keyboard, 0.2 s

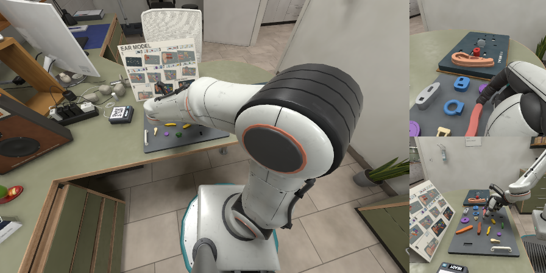R -56 540 523, -9 83 55, 98 -3 21, 53, tips 21 15 177, 21 115 178, 9 64 89, -14 60 80, -31 59 73. Camera 602, 0 83 56, 100 0 0

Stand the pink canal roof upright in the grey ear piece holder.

> a2 f5 s1 i1 e1 j1 x15
